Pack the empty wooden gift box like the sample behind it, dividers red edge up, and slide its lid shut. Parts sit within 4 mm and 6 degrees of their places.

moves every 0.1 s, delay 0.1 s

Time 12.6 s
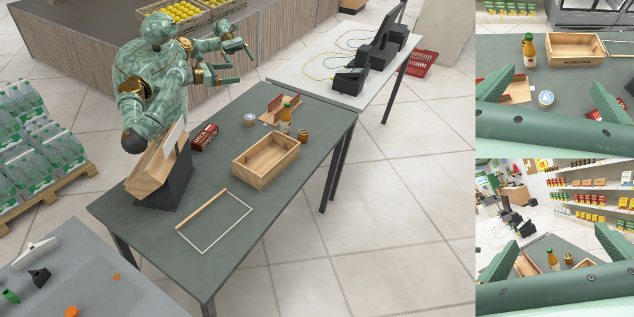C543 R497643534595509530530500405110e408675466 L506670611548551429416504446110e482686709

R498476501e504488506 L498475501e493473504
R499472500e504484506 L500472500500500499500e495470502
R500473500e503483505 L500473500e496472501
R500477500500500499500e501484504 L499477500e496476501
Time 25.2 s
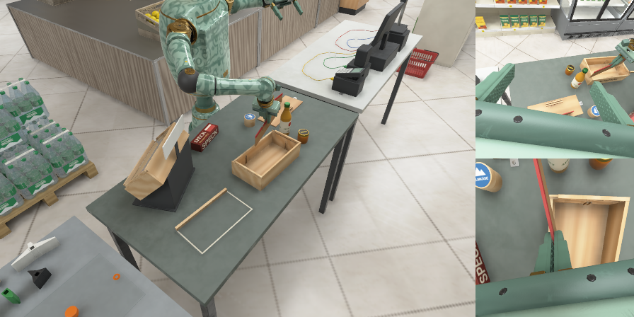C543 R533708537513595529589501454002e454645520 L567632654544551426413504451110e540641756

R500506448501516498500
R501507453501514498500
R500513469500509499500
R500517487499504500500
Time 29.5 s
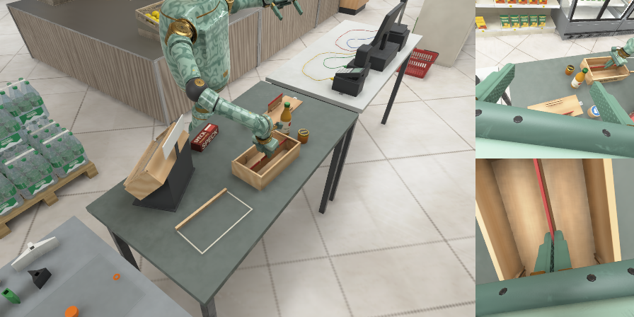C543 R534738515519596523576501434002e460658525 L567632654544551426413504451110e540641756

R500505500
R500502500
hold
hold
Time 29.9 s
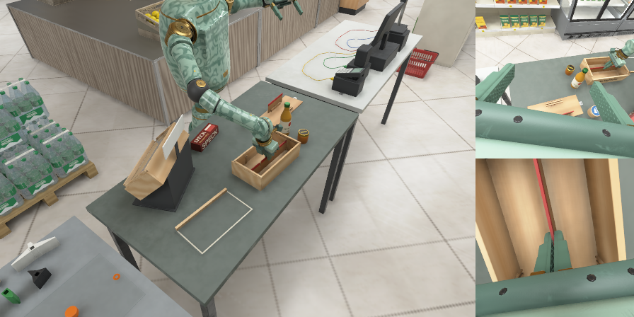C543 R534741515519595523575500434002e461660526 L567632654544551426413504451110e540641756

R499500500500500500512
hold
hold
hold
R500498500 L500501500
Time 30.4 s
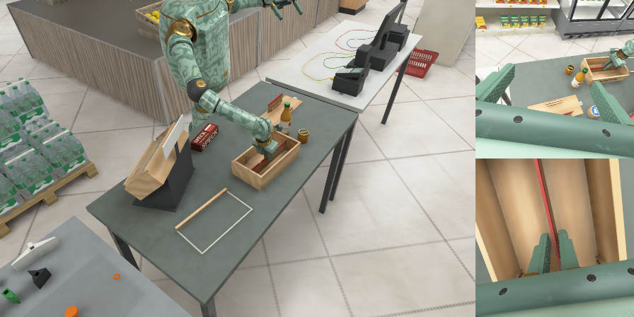C543 R534741515519596523576500434014e461660526 L567632654544551426413504451110e540641756

R500494500 L500505500502497502500
R500489500 L499512499504492504500
R499481500 L499523498507486507500
R499472500 L499533498510480510500
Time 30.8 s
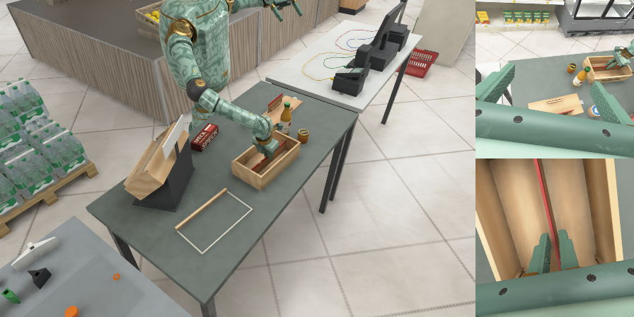C543 R534738515519596523576500434014e460659526 L567634653546554430416503446110e541641755

R499467501499502500500 L498537498512478512500
R497467501497504499500 L498538498512478514460
R494468501495507498500 L497538498510479518460
R492468502492510497500 L495537498509480521460
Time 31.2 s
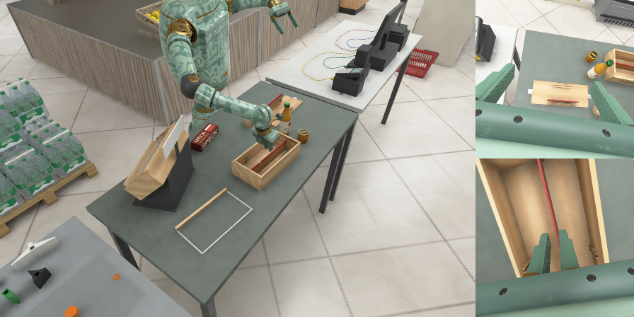C543 R533725516520596520573498432014e454652522 L567650652553572456436500423102e549637743

R489469503490512497500 L493536498507481523461
R488469502490514497500 L493535497505481523500
R487467503490515497500 L494537496501480520500
R485465504491515497540 L494538494498478515500
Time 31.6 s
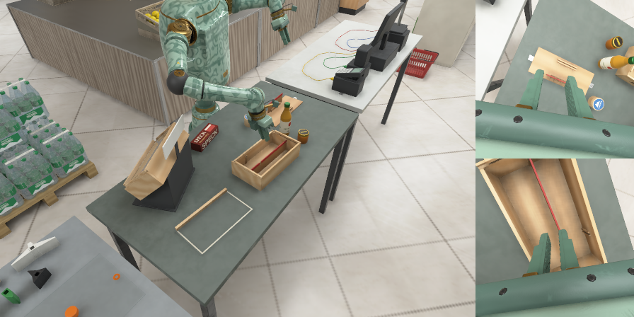C543 R529712516527596502560485422014e443645518 L565666651536591477462492408032e553635733

R483461505493516498540 L495540493495475511500
R482459505494517499540 L495542492494473509500
R481457506497517499526 L495542492495473510500
R480455507499516498500 L495541493497473512500
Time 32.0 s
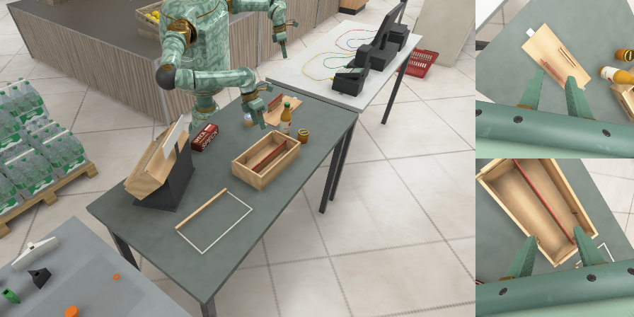C543 R522695518528594483539473412055e435639517 L563684648525595483500482402032e554642729

R480454508502515496500 L495539493498473513500
R480453508503515495500 L494537493498474515500
R480453508502514494500 L493535493497476517500e495523494
R481453508501514493500 L493534493496478519500
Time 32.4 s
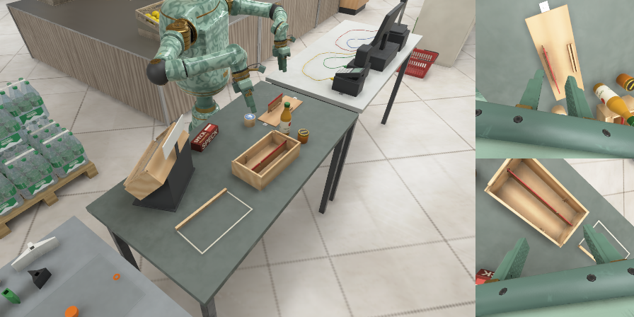C543 R513675521529593477516471405080e427633517 L561702645512598487543483411032e554650724

R482455507498514492500 L493534492494479520500
R483459506496513493500 L494532491493480520500
R487470504497510495500 L493531491494483517500
R492481503499507497500 L493531491495487513500
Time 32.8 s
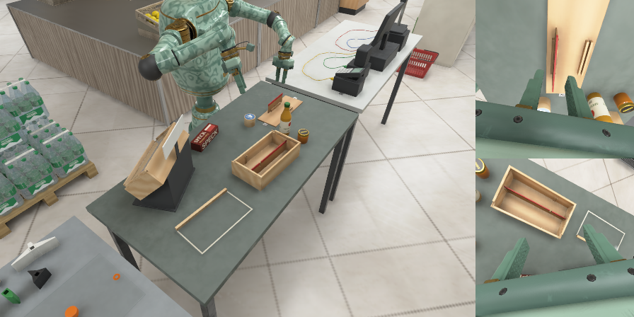C543 R505656524534588467493468406080e421629518 L558717641488597480572495431032e551661723

R497490501 L495526492497493507500
L496519494
L497509497
hold
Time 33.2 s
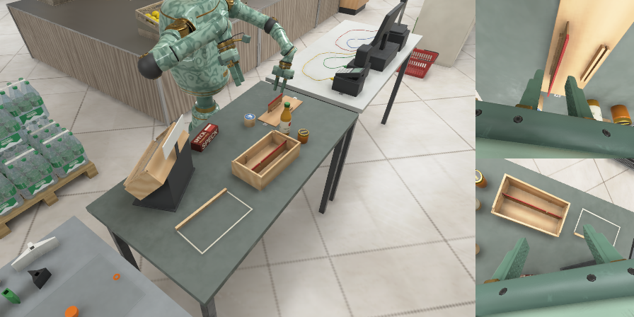C543 R503651524535587464486467407080e421628518 L556728638479594473581501441032e547668721

L500499500
hold
L500500500
hold
L500504499
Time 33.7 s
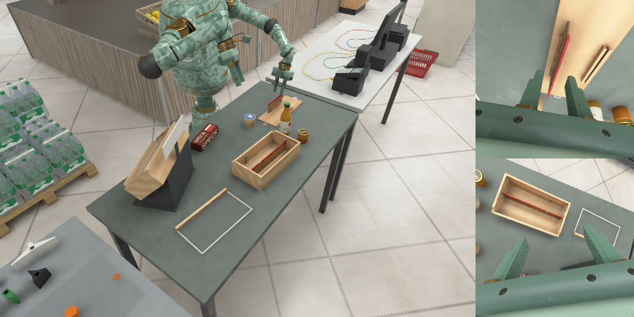C543 R503651524535587464486467407080e421628518 L556729637479594473580501441032e547669721

L500511496499501499500
L499518493
L497522493500500499500
R499500500 L495520494
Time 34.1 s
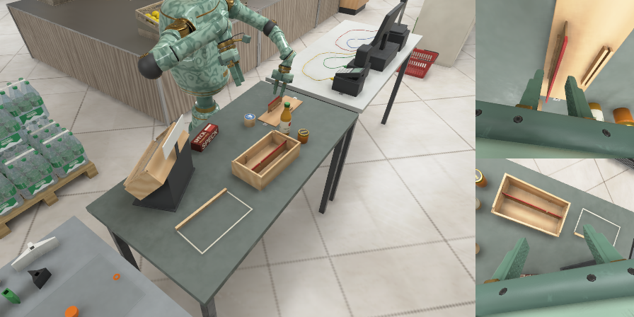C543 R503651524534587464486467407080e421628518 L556734636479594473580500440032e546671719

L496514496
L498508498
hold
hold
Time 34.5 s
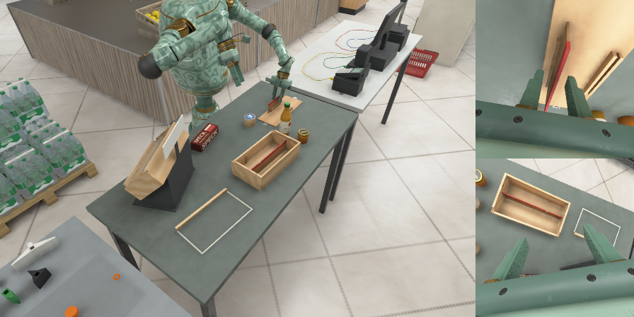C543 R503651524535587464486467407080e421629518 L554740634480594473580500440032e545675716

L500499501500500500468
hold
L500500500
hold
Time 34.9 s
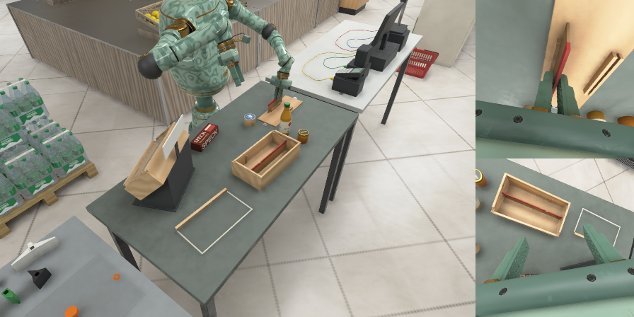C543 R503651524535587464486467407080e421629518 L554740634480594473580500440002e545675717

hold
hold
L500496500
L500490500
L500480500
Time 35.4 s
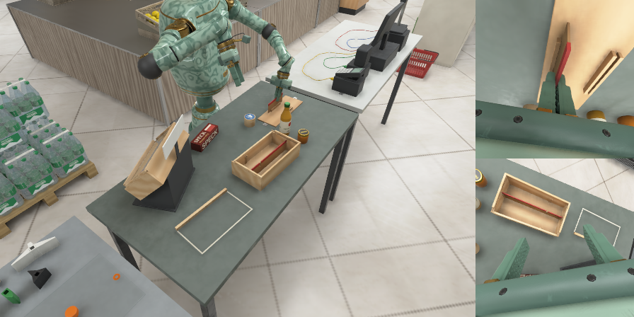C543 R503651524534587464486467407080e421629518 L554739634480594473580500440002e545674717

L500472500
L499466500
L499464501
L500470501
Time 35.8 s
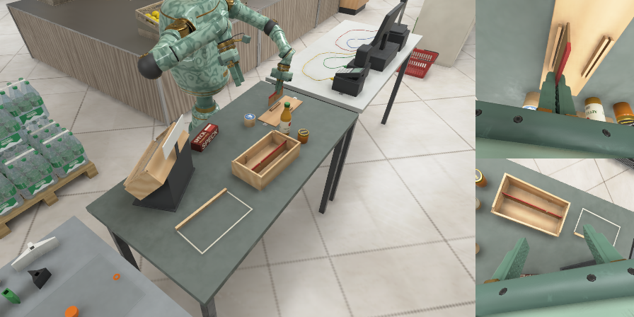C543 R503651524535587464486467407080e421629518 L554727634480594473580499440002e547669718

L500480500
L500490500
L500496500
hold
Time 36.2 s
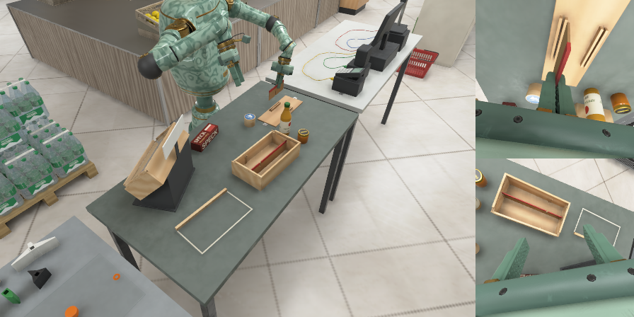C543 R503651524535587464486467407080e421629518 L554719634480594473580500440002e550664719

hold
hold
B500497497
B499491491
B498484484
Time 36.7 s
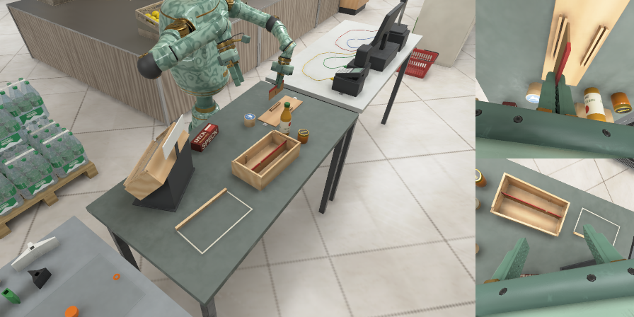C543 R502651523534587464485467407080e420629518 L554719633480594473580500439002e550664719

B497477478
B496472472
B495467467
B495463463
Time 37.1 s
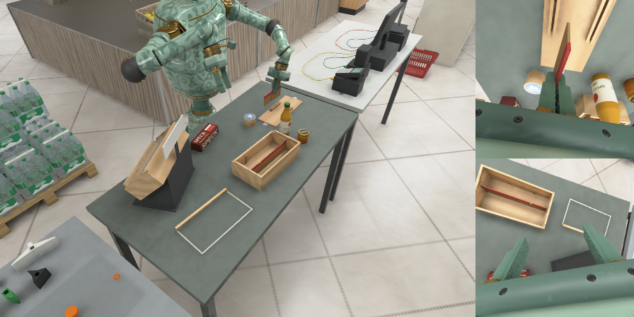C543 R487651510531587462479467408080e407628512 L546719615478594474575500434002e549664704

B494459460
B493456456
B493453454
B493453453
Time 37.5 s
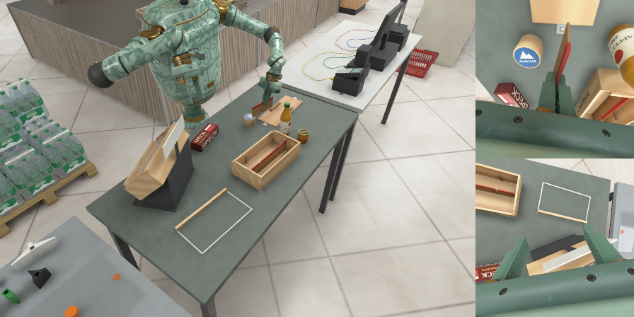C543 R459651491526587458467467411080e381629503 L531719588475594478566500425002e545664676

B493453453
R501499502499500500500 B493453453
B493455456
B493457458
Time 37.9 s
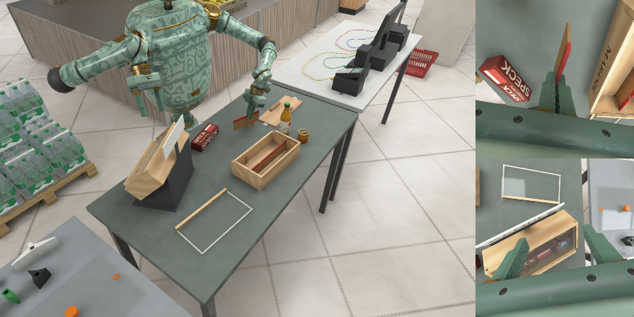C543 R424651473520587454455467417080e349629496 L510719559472594481555500416002e536664645

R499499501 B494461461
B495465465
B496470470
B497475476
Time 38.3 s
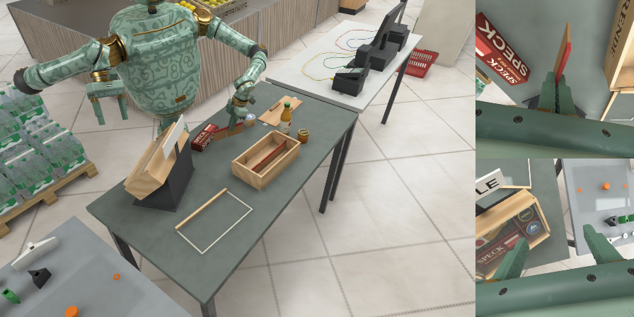C543 R395651463515586452446467423080e322629494 L490719538470594485545500411002e525664619

B498482482
B498488488
B499494494
hold
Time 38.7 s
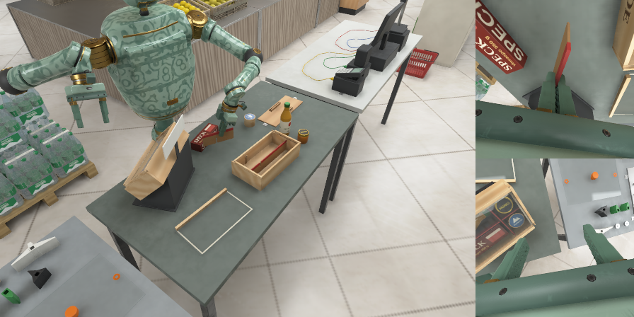C543 R382651460513587451442467426080e308629495 L480719530469594486540500408002e519664608

hold
hold
hold
hold
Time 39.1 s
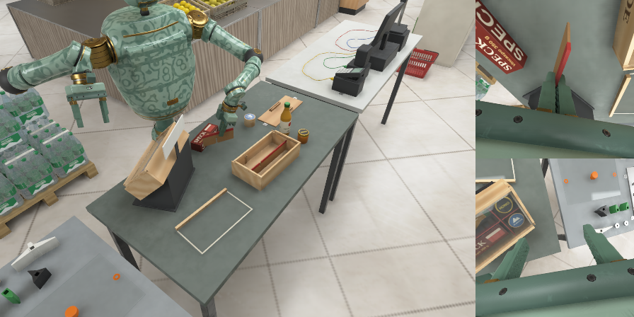C543 R382651460512586451442467426080e308629495 L481719530469594486540500408002e518664607

hold
hold
L501499495500497500500
L503499489500492500500
L509498487500484500500
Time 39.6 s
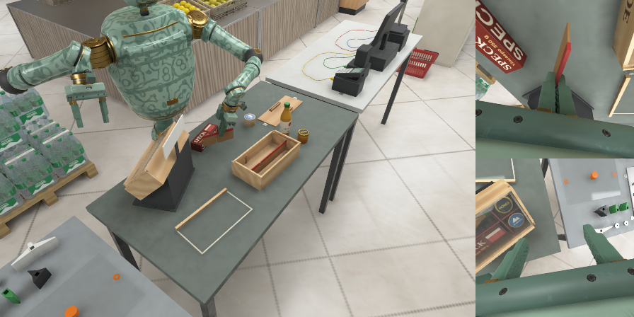C543 R382651460512586451442467426080e308629495 L481719530469594486542500409002e518664607

L515497488500477500500
L519496489500474500500
L520496488500472500500
L520496488500471500500
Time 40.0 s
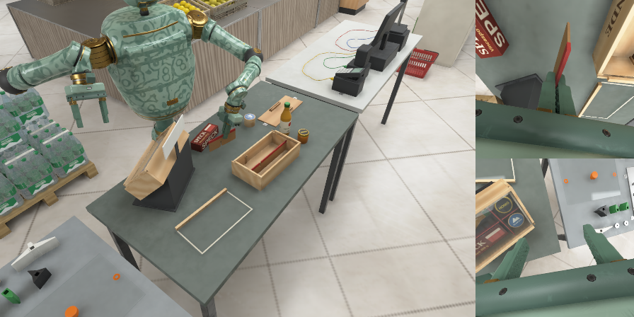C543 R382651460512586451442467426080e308629495 L486718524475594477567500426002e519663606

L521496488500471500500
L521497488500471500500
L521497488500471500500
L521496489500471500500
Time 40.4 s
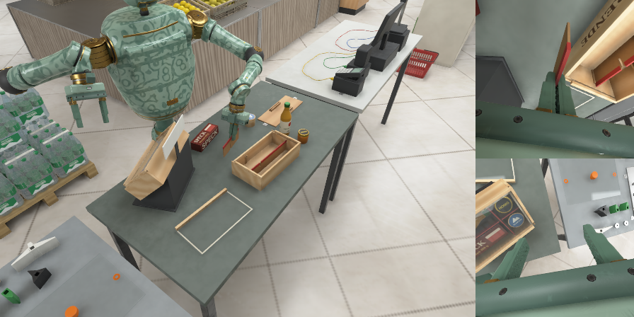C543 R382651460512586451442467426080e308629495 L496717519487594469592500462002e519662606

L521496489500471500500
L521497489500472500500
L520497490500472500500
L521496490500471500500
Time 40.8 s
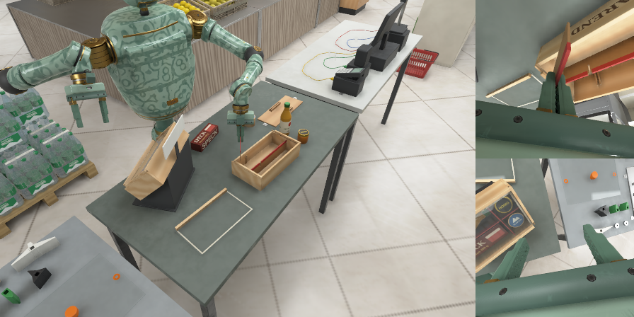C543 R382651460512586451442467426080e308629495 L505715514501594466600500504002e519660603

L521496490500471500500
L520497490500471500500
L520497490500471499500
L520497491500472499500
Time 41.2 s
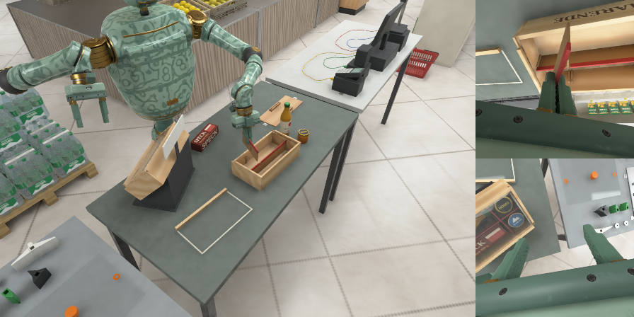C543 R382651460512586451442467426080e308629495 L514714509515594470589500547002e517658597

L518500492500475500500
L512508495500484500500
L505514499499493500500
L501511501
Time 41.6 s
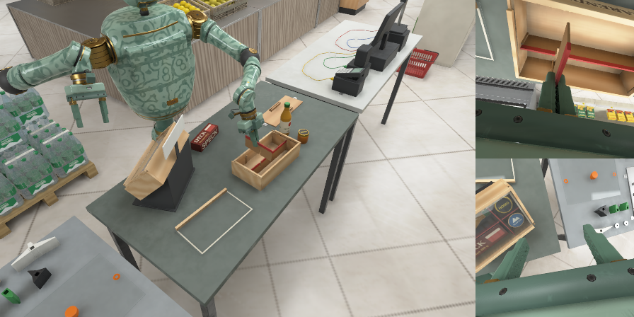C543 R382651460512586451442467426080e308628495 L521715506525594477567500574002e513658590

hold
L499500500500500500500
hold
hold
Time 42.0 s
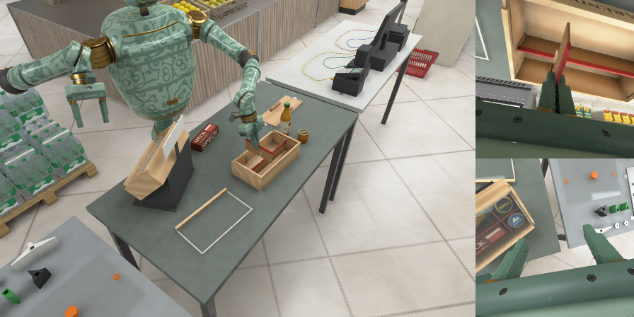C543 R382651460512586451442467426080e308629495 L522718506526594477566501575002e513659591

L499503501501500499500
L498506501501500498500
L499508500
L500509500
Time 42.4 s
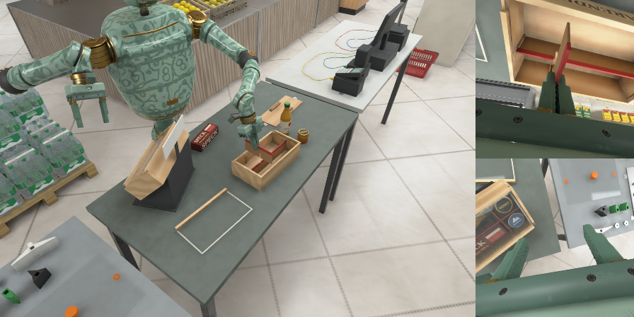C543 R382651460512586451442467426080e308629495 L521719506527594478566499575002e512660590

L501509500
L501508500
L500508500
L500508500
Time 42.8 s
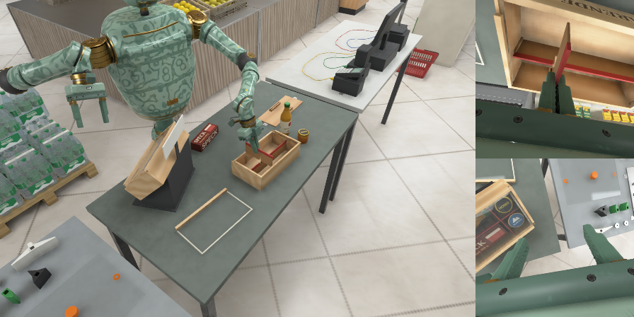C543 R382651460512586451442467426080e308629495 L522723506527594478566499576002e511661590

L499507500
L499505501
L500503501
hold
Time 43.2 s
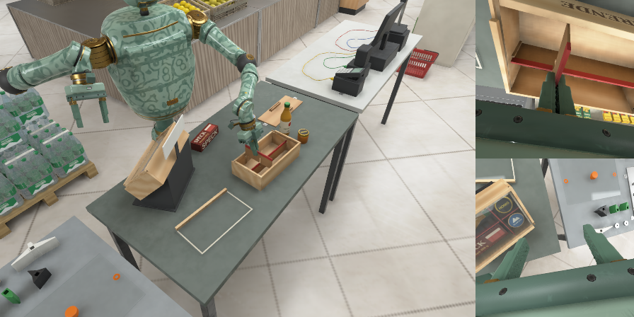C543 R382651460512586451442467426080e308629495 L521726506527594478566499576002e510663589

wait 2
L500500500
L501501500
L500503500
L500504500
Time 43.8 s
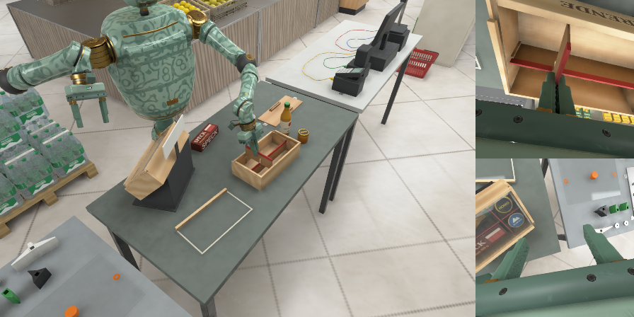C543 R382651460512586451442467426080e308629495 L522727506527594478566498576002e510663589

L500504501
L500504501
hold
hold
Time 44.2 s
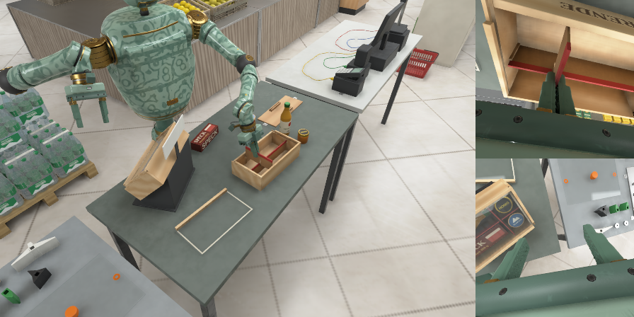C543 R382651460512586451442467426080e308629495 L522729506527594478566499576002e509664589

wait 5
L500501501
L500504501
L500509501
L500512501
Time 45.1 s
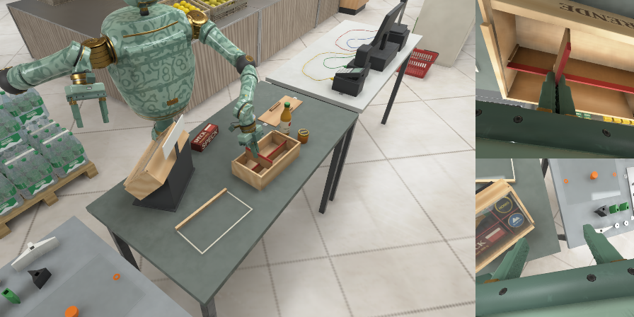C543 R382651460512586451442467426080e308629495 L522730506527594478566499576002e509665589

L499514501
L499514501
L500514500
L500512500500501500500
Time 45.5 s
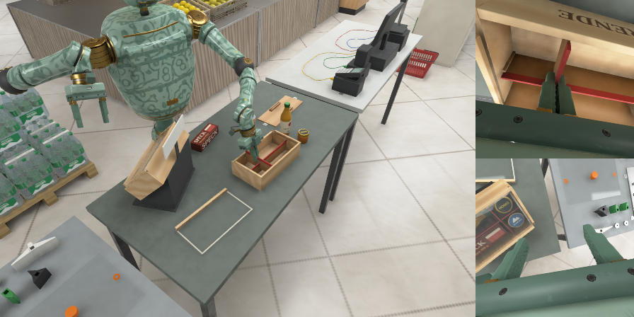C543 R382651460512586451442467426080e308629495 L522736506527594478566498576002e507667589

L500509500
L500505501
L499502501
hold
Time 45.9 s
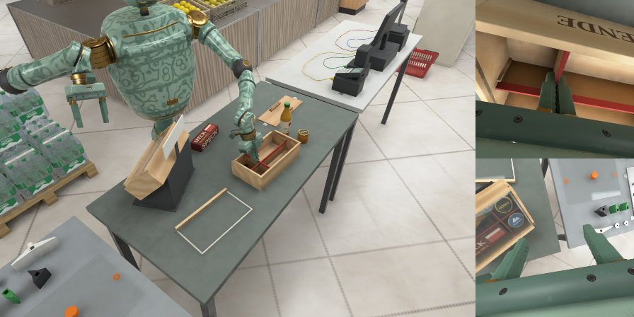C543 R382651460512586451442467426080e308629495 L522740506527594478566499575002e505669588

hold
L500500500500500500512
hold
L500499500
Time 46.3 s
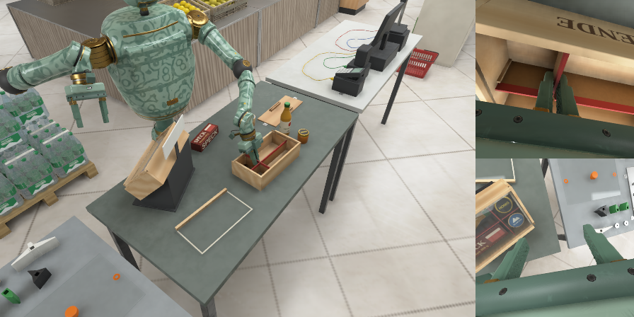C543 R382651460512586451442467426080e308629495 L522740506527594478566498575014e505669588

L500494500
L500488501
L500480501e509489503
L500472501
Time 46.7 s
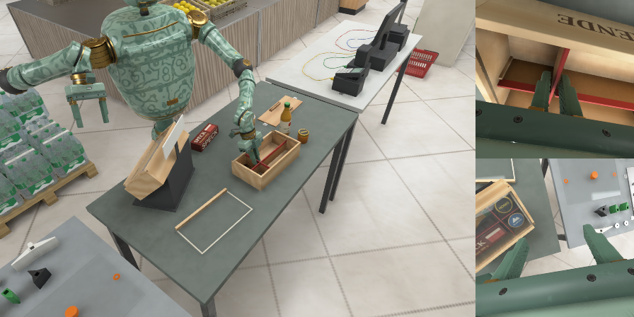C543 R382651460512586451442467426080e308629495 L522738506527594478566498575014e506668588

L500470504500503500500
L499474509501507501500
L497482520502515501500
L495491529503522500500
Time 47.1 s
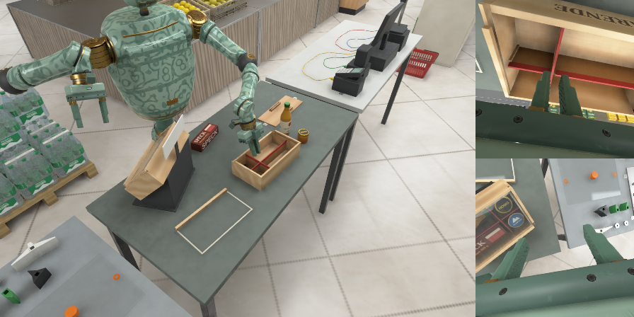C543 R382651460513586451442467426080e308628495 L522726508526594477570498572014e512663592

L495497535504526499500
L495499538504527498540
L495500539505528496540
L495500540505528493540
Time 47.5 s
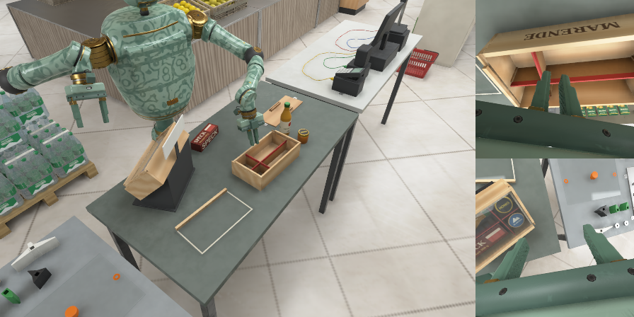C543 R382651460513586451442467426080e308628495 L519724522518595474591494542022e520661607

L496500540505528491539
L496500539506527491500
L496501539507527491500
L496501538507527492500
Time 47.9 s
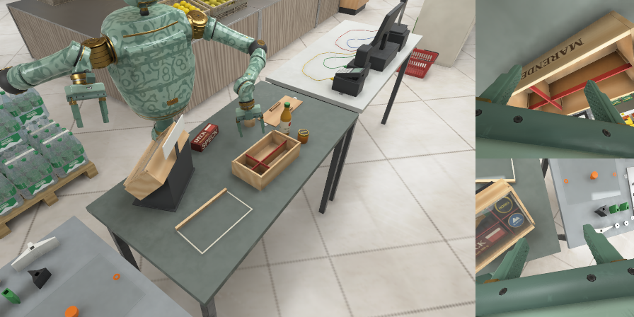C543 R382651460513586451442467426080e308628495 L518724539519595474598481501092e524659623

L496500538508527493500
L496500538509527493500
L496500538510527495500
L496500538512526497500
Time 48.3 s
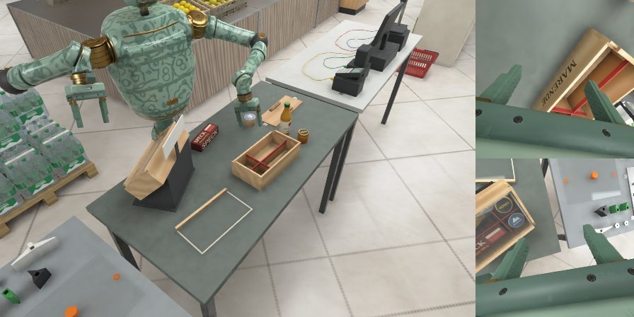C543 R382651460513586451442467426080e308628495 L516724555520595477587472460092e526656635

L496500537513526498500
L496500537513526498500
L496501538513526498500
L496500538513526497500
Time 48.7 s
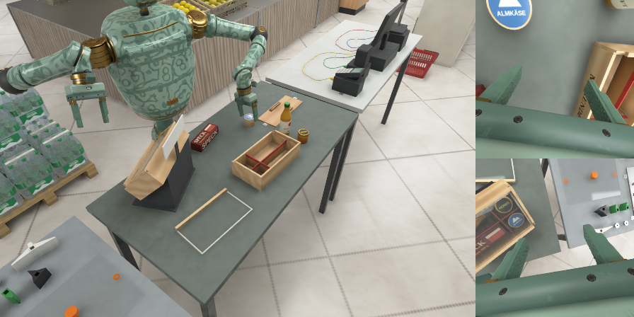C543 R382651460513586451442467426080e308628495 L514724572516598488563480425092e526651645

L496500538512526497500
L497500537511525496500
L499506531509521497500
L501512523507516498500
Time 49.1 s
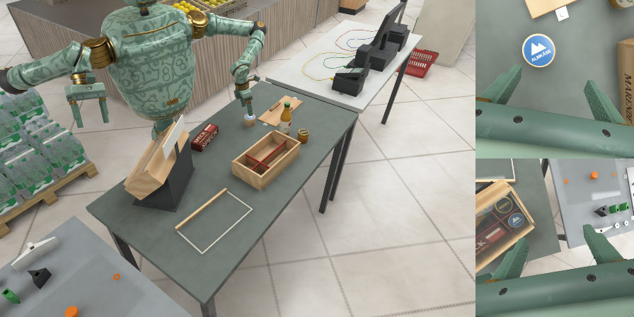C543 R382651460513586451442467426080e308628495 L512724588518598499528494404092e524648654

L503516513504508499500
L503516505
L502510501e501501496
L500503500500500499500
